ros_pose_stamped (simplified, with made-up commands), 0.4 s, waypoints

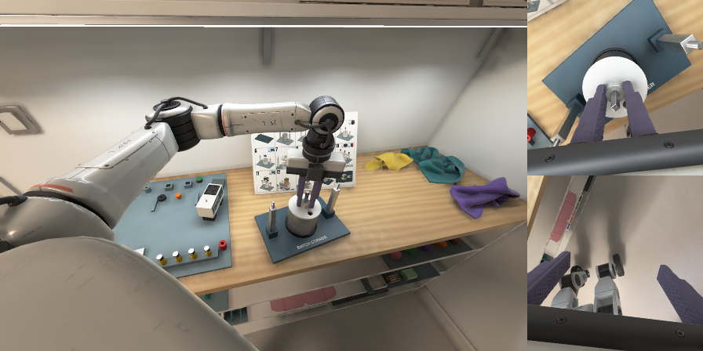R 360 -280 1129, 0 0 -100, -43 -90 0, 128. L 497 131 973, 1 0 -100, 40 -92 1, 25. Base. Head 33 40. Camera 141 46 1364, 64 42 -64, 54 -84 0
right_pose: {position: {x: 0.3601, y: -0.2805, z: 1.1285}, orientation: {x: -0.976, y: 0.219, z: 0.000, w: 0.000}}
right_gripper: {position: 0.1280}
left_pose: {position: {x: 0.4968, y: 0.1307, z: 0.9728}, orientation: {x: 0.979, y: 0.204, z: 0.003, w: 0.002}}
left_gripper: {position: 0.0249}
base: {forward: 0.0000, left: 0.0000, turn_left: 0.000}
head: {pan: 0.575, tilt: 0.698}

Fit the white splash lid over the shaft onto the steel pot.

right_pose: {position: {x: 0.3604, y: -0.2803, z: 1.1288}, orientation: {x: -0.976, y: 0.219, z: 0.000, w: 0.000}}
left_pose: {position: {x: 0.4968, y: 0.1307, z: 0.9728}, orientation: {x: 0.979, y: 0.204, z: 0.004, w: 0.003}}
left_gripper: {position: 0.0399}
